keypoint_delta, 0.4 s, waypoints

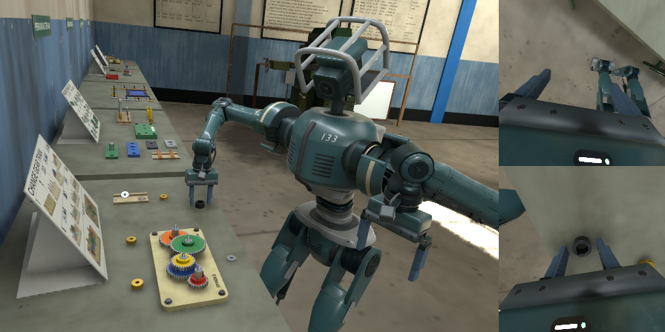R -123 585 1178, 0 100 0, -94 0 -33, 52. L 321 399 620, 1 100 1, -62 0 79, 110. Base. Camera 607, 3 34 94, 100 -10 0

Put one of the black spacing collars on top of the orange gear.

R500500500471500490529500510 L500500500 B500500500
